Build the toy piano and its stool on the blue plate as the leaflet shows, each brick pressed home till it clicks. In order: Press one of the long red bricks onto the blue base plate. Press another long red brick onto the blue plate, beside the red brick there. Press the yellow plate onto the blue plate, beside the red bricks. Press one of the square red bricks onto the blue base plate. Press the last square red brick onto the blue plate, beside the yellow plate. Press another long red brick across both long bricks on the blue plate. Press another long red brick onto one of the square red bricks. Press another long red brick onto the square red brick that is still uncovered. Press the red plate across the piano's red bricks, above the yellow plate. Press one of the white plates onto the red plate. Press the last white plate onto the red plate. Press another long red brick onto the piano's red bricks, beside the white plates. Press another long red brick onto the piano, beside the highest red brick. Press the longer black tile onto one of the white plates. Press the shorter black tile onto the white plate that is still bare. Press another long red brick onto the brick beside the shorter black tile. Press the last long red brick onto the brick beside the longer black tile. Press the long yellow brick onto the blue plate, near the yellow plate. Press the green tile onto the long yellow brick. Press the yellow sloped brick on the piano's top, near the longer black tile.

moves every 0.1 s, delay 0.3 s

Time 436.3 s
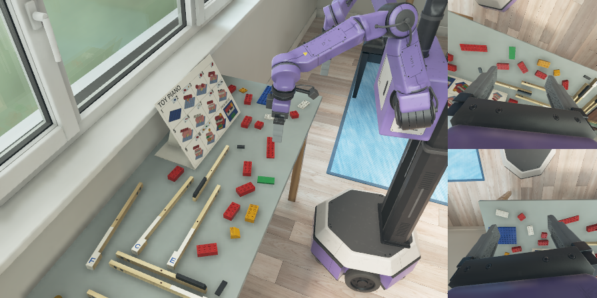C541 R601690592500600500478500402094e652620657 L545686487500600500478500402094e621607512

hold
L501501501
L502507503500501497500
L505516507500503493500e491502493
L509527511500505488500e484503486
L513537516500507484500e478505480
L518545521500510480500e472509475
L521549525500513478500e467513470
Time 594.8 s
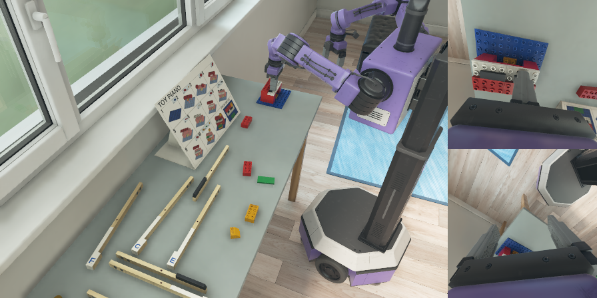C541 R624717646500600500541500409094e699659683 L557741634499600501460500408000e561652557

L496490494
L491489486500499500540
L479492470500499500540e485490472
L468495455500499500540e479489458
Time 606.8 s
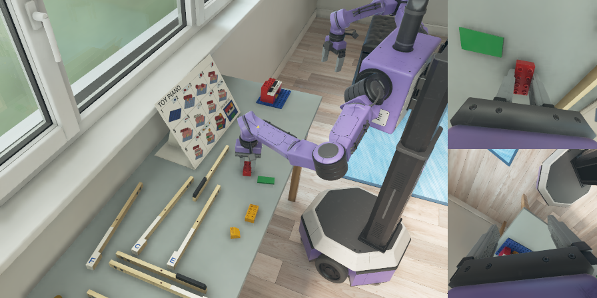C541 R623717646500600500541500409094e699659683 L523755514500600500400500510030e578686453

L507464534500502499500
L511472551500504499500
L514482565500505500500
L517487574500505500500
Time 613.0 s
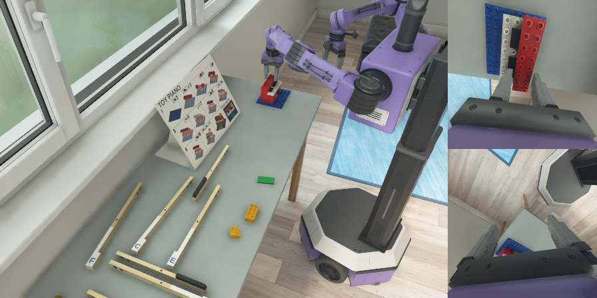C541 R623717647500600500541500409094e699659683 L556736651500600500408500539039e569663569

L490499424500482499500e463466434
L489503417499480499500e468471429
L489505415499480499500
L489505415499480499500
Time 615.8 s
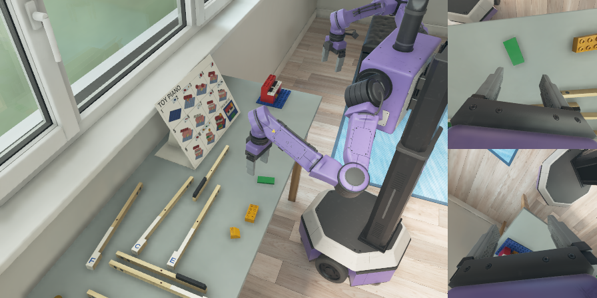C541 R623717646500600500541500409094e699659683 L530739493500600501442501418071e601706451

L493515443499485500500e506504501
L495518463499489500500e505500499
L498516480499494500500e503497498
hold
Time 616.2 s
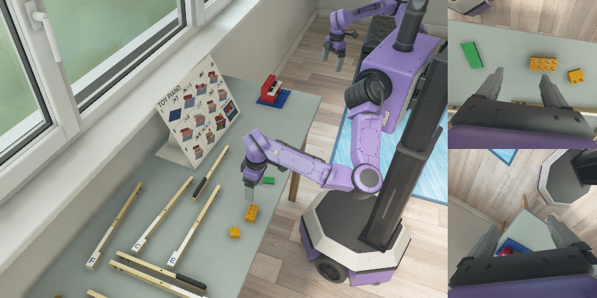C541 R623717646500600500541500409094e699659683 L526741469500600501459501409071e606705450

L500504497499499500500
hold
hold
hold
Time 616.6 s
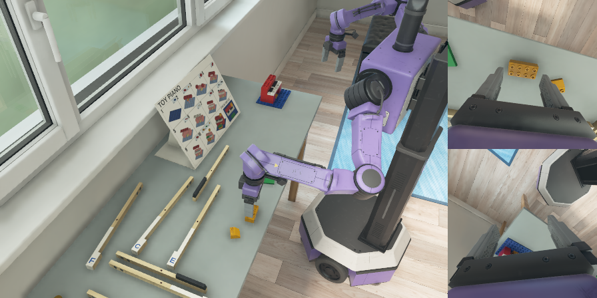C541 R623717646500600500541500409094e699659683 L525746460500600501468501405071e607705450

L500509500
L500517500
L500522501
L500521500e503500500
L500516500e502497498
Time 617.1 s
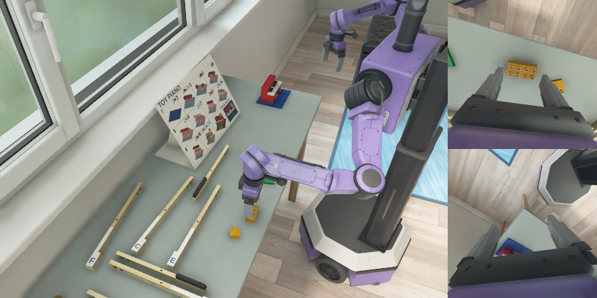C541 R623717646500600500541500409094e699659683 L525748460500600500468500405071e607706450

L501510500
L500505500
L500502500500500500460
L500501500500500500460
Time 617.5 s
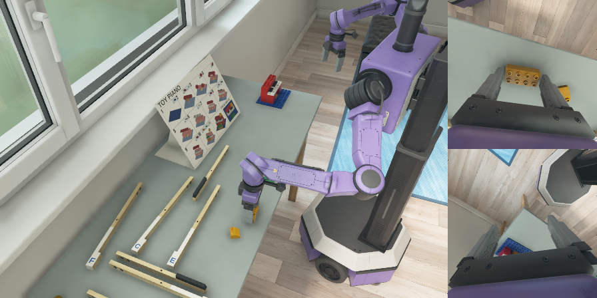C541 R623717646500600500541500409094e699660683 L525755460500600500468500405071e608706450

L500500500500500500460
L500500500500500500490
L500498500500500500490
L500491500500500500490
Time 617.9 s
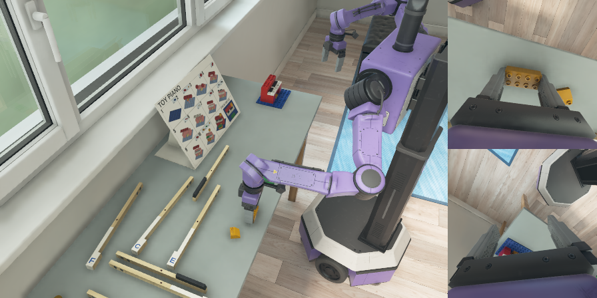C541 R623717646500600500541500409094e699660683 L525756460500600500469500405062e608706450

L501482501
L502469508
L504462517e497484493
L508465534e498484493
L513476551e497485494
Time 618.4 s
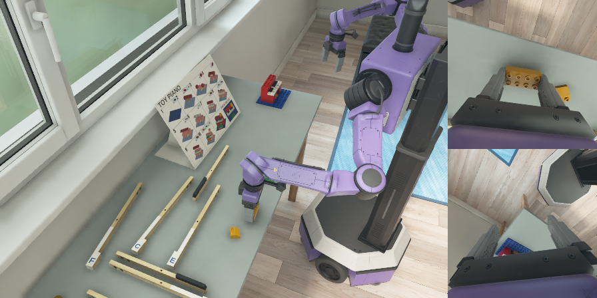C541 R623717646500600500541500409094e699660683 L525751460500600500469500405062e608703448

L516486566500501500500e493486495
L519493575e487487497
L520496579e480486498
L521497581501501499500e470483500
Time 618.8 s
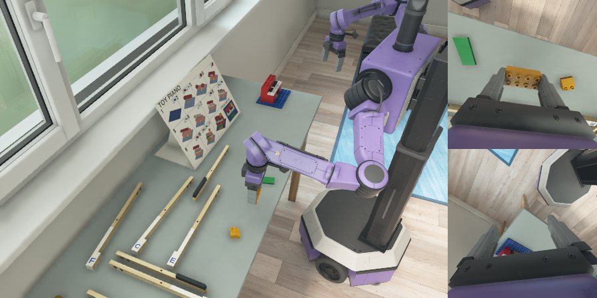C541 R623717646500600500541500409094e699659683 L529741475499600499468499405062e607698446

L520497581e461480502
L520497581501502499500e452477506
L520497581e443472512
L520496582e436467519
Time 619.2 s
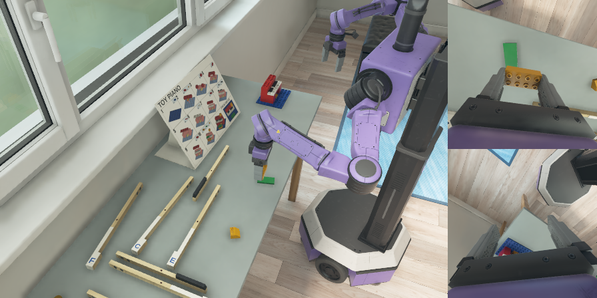C541 R623717646500600500541500409094e699659683 L536740501500600499467499405062e598692446

L521496582501501500500e429457531
L520496581501501500500
L520496581
L520496581501501500500
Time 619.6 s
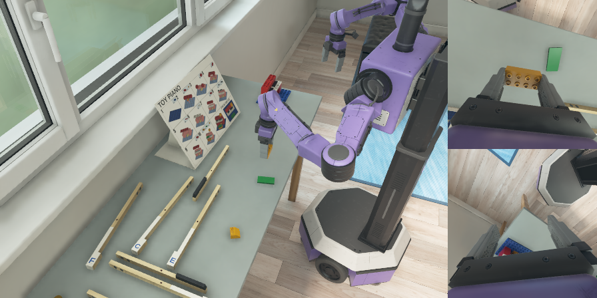C541 R623717646500600500541500409094e699659683 L543738528500600499466499406062e577681452

L520496581
L520497581502502500500e457457586
L520497582e468467588
L521496583e478476589
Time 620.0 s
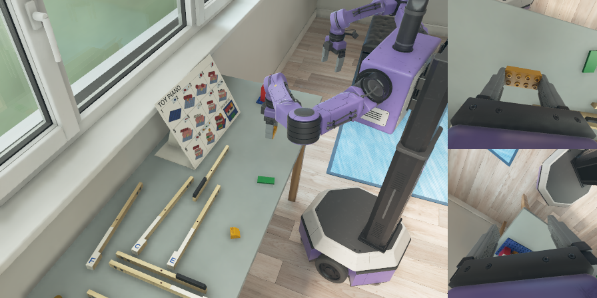C541 R623717646500600500541500409094e699659683 L549737552500600498465498406062e559666468

L521496583502501500500e487483588
L521496583e495489586
L520496583501501500500e502495583
L520496583501501500500e509500581
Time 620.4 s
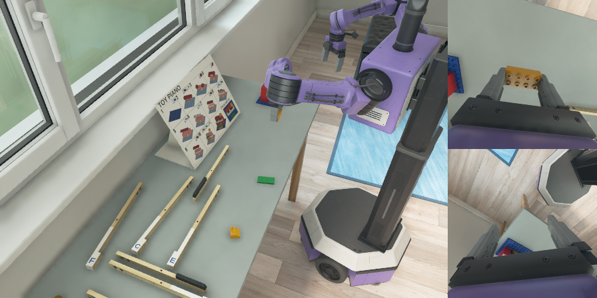C541 R623717646500600500541500409094e699659683 L556736578500600499463499407062e547653497

L520496582501502500500e515505577
L520496581e521508574
L518500576e525511567
L516506568e526517560
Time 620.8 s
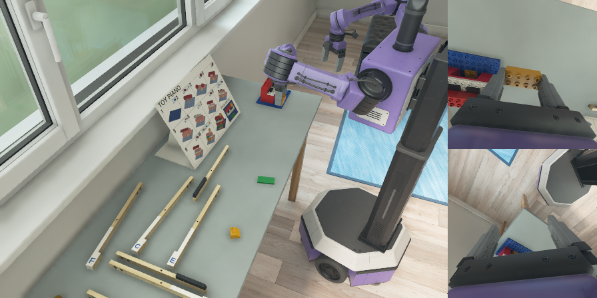C541 R623717646500600500541500409094e699659683 L564735609500600498462499407062e548650533

L512521551502501500500e521523546
L507534534e515527532
L503539518e509525520
L500536508e504522510
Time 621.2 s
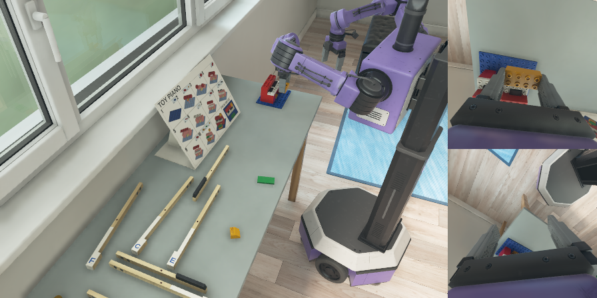C541 R623717647500600500541500409094e699659683 L570736630500600498461499408062e555654550

L499526503501500501500
L499517501
L499509501
L499505500
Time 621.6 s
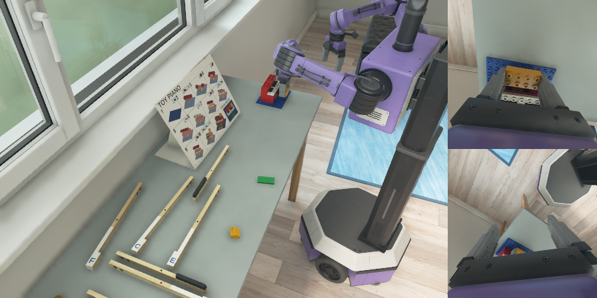C541 R623717647500600500541500409094e699659683 L571748636501600499461500408062e559662559

hold
hold
hold
L499502500
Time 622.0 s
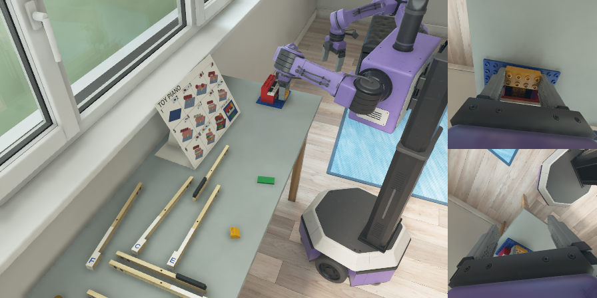C541 R623717647500600500541500409094e699659683 L571752636500600500461500408062e559665560

L499505501
L499506501
L500505500
L500506500
L500509500
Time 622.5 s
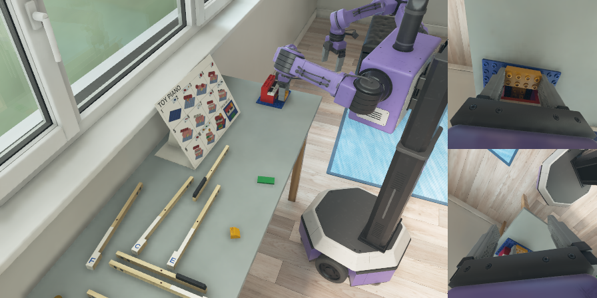C541 R623717646500600500541500409094e699659683 L571753636500600500461500408062e559665560

L500512500
L500515500
L500519500
L500521500
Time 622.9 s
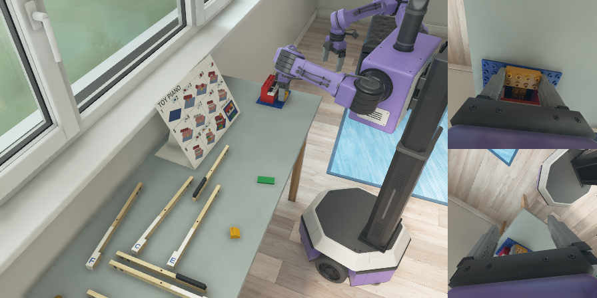C541 R624717646500600500541500409094e699659683 L571753637500600500461500408062e560666560

L500522500
hold
hold
L500510499e498504497
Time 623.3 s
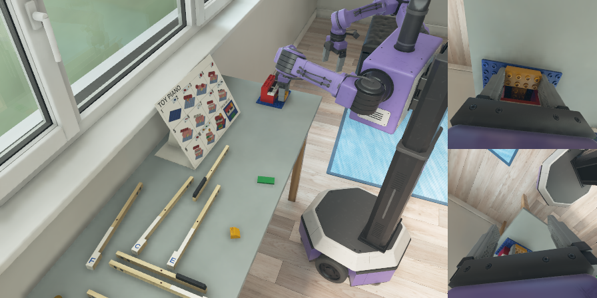C541 R624717646499600501541501409094e699659683 L571753637500600500461500408062e560666561

L500500499e497500496
L501498500
L501497500
L501498500
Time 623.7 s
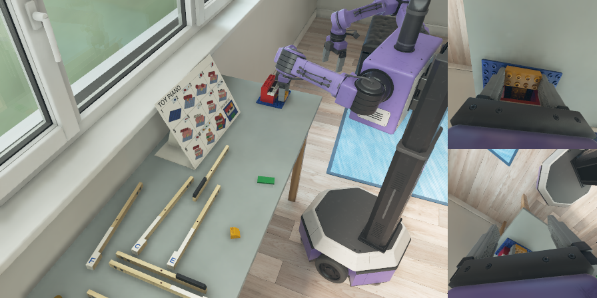C541 R624718646500600500541500409094e699660683 L571753637499600500461500408062e559666560

L501499499
L500502500
L500504500
L500506500
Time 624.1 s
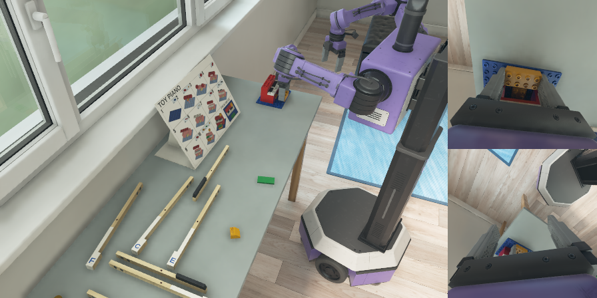C541 R623717646500600500541500409094e699660683 L571752637500600500461500408062e559666560

L500507500
L500510500
L500513500
L500516499
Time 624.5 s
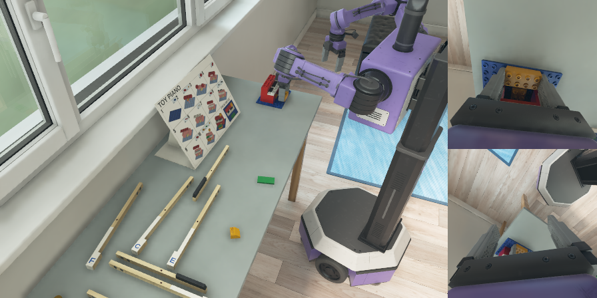C541 R623717646500600500541500409094e699659683 L571753637500600500461500408062e559666560

L500519499
hold
hold
hold
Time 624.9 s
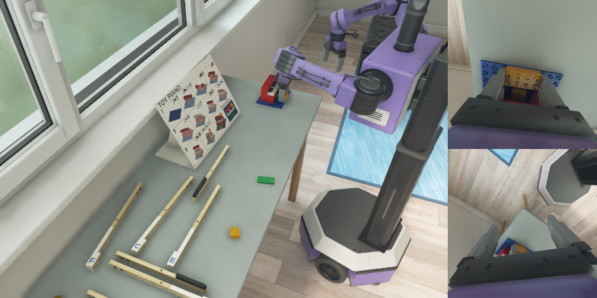C541 R624717646500600500541500409094e699659683 L571754637499600501461500408062e560666560

L500509499
L500502499
L500500499
L500500500499500499510
L500500500499500499508
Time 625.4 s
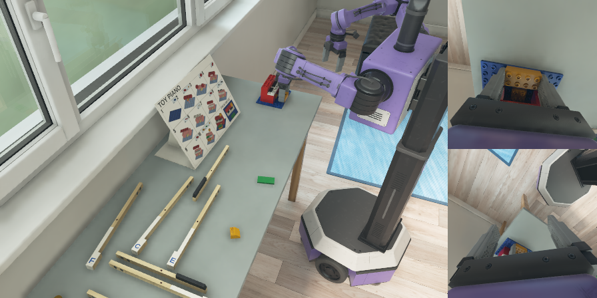C541 R624717646500600500541501409094e699660683 L571754637499600501461500408062e560666560

hold
hold
L500498500
L500491499e498498498
